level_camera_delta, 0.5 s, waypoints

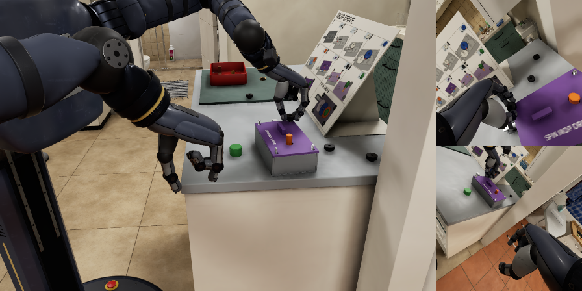R -47 280 449, 0 100 0, 90 0 43, 27, tips 15 17 124, 15 75 125, 6 43 74, -10 41 66, -21 39 59. L 167 335 821, -1 100 0, -98 -1 -18, 14, tips 16 -32 124, 24 -61 126, 6 -61 125, -10 -40 60, -21 -40 54. Base. Camera 1286, -2 45 89, 100 4 0

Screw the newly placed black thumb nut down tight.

R500500500500500500501t500500500i500500500m500500500l500499499 L500500502500599499486t501481494i498511496m500509496r500499499l500498497 B500500500
